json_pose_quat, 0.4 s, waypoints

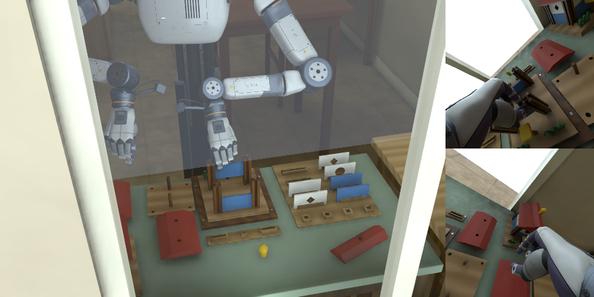R 548 -107 200, 0 0 -100, 100 0 0, 11, tips 15 28 125, 15 65 125, 6 43 74, -10 40 66, -21 39 59. L 440 127 97, 5 8 -100, -97 -22 -6, 0, tips 18 -40 123, 17 -58 125, 6 -44 75, -10 -40 66, -21 -39 59. Base. Camera 1729 257 1066, -81 -8 -57, -6 100 -4
{"right": {"position": [0.548, -0.107, 0.200], "rotation": [0.000, -0.708, -0.706, 0.000], "gripper": 0.011, "thumb": [0.015, 0.028, 0.125], "index": [0.015, 0.065, 0.125], "middle": [0.006, 0.043, 0.074], "ring": [-0.010, 0.040, 0.066], "little": [-0.021, 0.039, 0.059]}, "left": {"position": [0.440, 0.127, 0.097], "rotation": [0.047, -0.782, 0.621, 0.009], "gripper": 0.000, "thumb": [0.018, -0.040, 0.123], "index": [0.017, -0.058, 0.125], "middle": [0.006, -0.044, 0.075], "ring": [-0.010, -0.040, 0.066], "little": [-0.021, -0.039, 0.059]}, "base": [0.000, 0.000, 0.000]}

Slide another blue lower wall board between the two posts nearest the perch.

{"right": {"position": [0.548, -0.108, 0.200], "middle": [0.006, 0.043, 0.073]}, "left": {"position": [0.440, 0.127, 0.065], "thumb": [0.018, -0.045, 0.122], "index": [0.018, -0.053, 0.123], "ring": [-0.010, -0.040, 0.067]}}
